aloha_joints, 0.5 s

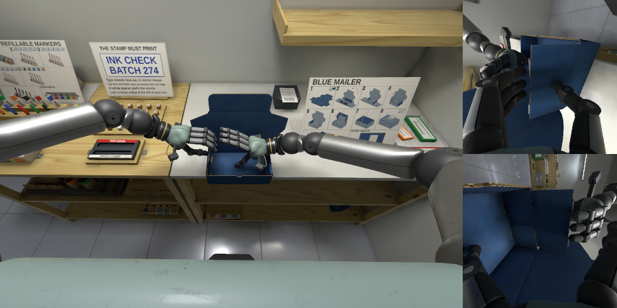R joints 62 42 -97 89 -8 36 52, 521 21 109, -1 97 -24, -1 24 97, 126, tips 0 -101 126, 23 102 129, 0 101 129, -23 102 129. L joints 76 56 -96 104 -33 25 52, 513 88 145, 2 -82 -57, 0 57 -82, 44, tips 0 31 145, 23 -31 147, 0 -30 147, -23 -31 147. Torso joints 754. Base. Head 1 55. Camera 122 1 670, 57 1 -82, 1 -100 0
[1.327, 0.985, -1.668, 1.810, -0.578, 0.442, 0.915, 0.35, 0.000, 0.031, 0.145, 0.023, -0.031, 0.147, 0.000, -0.030, 0.147, -0.023, -0.031, 0.147, 1.090, 0.729, -1.695, 1.555, -0.148, 0.621, 0.909, 1.00, 0.000, -0.101, 0.126, 0.023, 0.102, 0.129, 0.000, 0.101, 0.129, -0.023, 0.102, 0.129, 0.754, 0.000, 0.000, 0.000, 0.011, 0.960]

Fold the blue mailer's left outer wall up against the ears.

[1.326, 0.968, -1.666, 1.810, -0.584, 0.421, 0.924, 0.36, 0.000, 0.032, 0.145, 0.023, -0.031, 0.147, 0.000, -0.031, 0.147, -0.023, -0.031, 0.147, 1.046, 0.702, -1.685, 1.504, -0.114, 0.675, 0.903, 1.00, 0.000, -0.119, 0.105, 0.023, 0.103, 0.128, 0.000, 0.101, 0.129, -0.023, 0.102, 0.129, 0.753, 0.000, 0.000, 0.000, 0.012, 0.960]
